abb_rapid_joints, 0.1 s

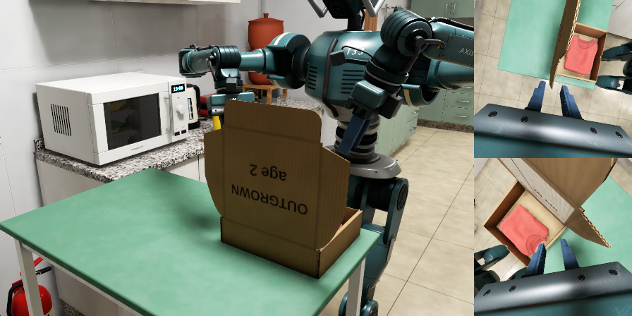R joints 90 32 -83 102 91 -79 7, 471 -48 244, 13 28 -95, 89 -45 -1, 29. L joints 103 59 -89 90 113 -88 -49, 491 269 315, 4 -36 -93, -99 -13 0, 30. Torso joints 487. Base. Camera 1154 627 528, -68 -66 -32, -70 71 0
T_ROB_R: MoveAbsJ [90.4,32.3,-83.2,101.9,90.5,-79.0,6.5], vmax, fine, tool0;
T_ROB_R: g_MoveTo 29.4;
T_ROB_L: MoveAbsJ [103.3,58.6,-89.2,90.1,113.4,-88.3,-48.7], vmax, fine, tool0;
T_ROB_L: g_MoveTo 29.8;
Set_torso [487.2];
Set_base [0.0,0.0,0.0];

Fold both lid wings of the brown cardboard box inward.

T_ROB_R: MoveAbsJ [91.0,34.2,-80.6,98.9,95.3,-81.4,-6.1], vmax, fine, tool0;
Set_base [0.0,-0.1,0.0];
